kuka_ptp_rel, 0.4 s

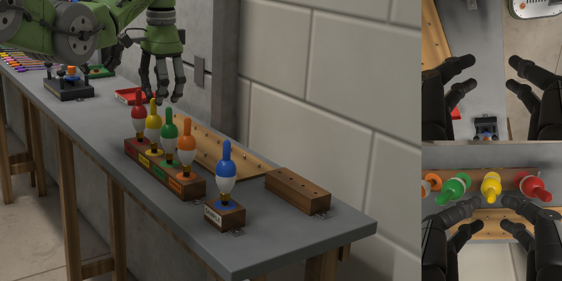R joints -30 -10 66 54 124 143 64, 453 21 156, 0 0 -100, 0 100 0, 24, tips 18 -20 147, 18 20 146, -18 19 146, -18 -20 146. L joints 7 -40 79 77 112 158 97, 395 239 178, 0 0 -100, -99 13 0, 42, tips 19 29 147, 18 -29 147, -18 -29 146, -18 29 147. Torso joints 844. Base. Camera -74 -1001 500, 50 79 -36, 85 -53 2

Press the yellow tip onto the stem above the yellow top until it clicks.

R: PTP_REL {A1 9.69, A2 -5.44, A3 9.07, A4 -1.60, A5 -3.64, A6 4.62, A7 -13.36}
R: GRIP(24.4)
L: PTP_REL {A1 -0.01, A2 0.11, A3 -0.01, A4 -0.11, A5 -0.01, A6 0.00, A7 0.01}
L: GRIP(41.7)
